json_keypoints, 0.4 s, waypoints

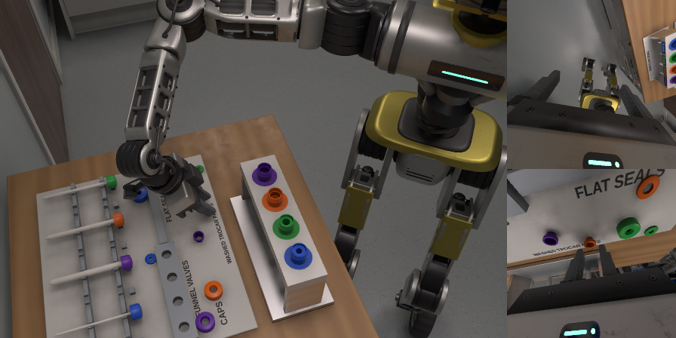R 332 -392 42, -32 38 -87, -77 -64 0, 28. L 307 149 382, 0 0 -100, 0 -100 0, 110. Base. Camera 848 -81 910, -57 -23 -79, -37 93 0
{"right": {"points": [370.8, -437.7, 145.8, 350.5, -376.6, 41.8, 313.9, -407.4, 41.8]}, "left": {"points": [307.1, 149.5, 501.7, 307.1, 84.4, 381.7, 307.1, 214.4, 381.6]}, "base": [0.0, 0.0, 0.000]}

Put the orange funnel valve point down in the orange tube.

{"right": {"points": [370.7, -437.6, 139.9, 350.3, -376.7, 35.7, 314.0, -407.2, 35.8]}, "left": {"points": [306.5, 149.9, 502.2, 306.4, 84.8, 382.2, 306.4, 214.8, 382.1]}, "base": [-0.2, 0.0, 0.000]}
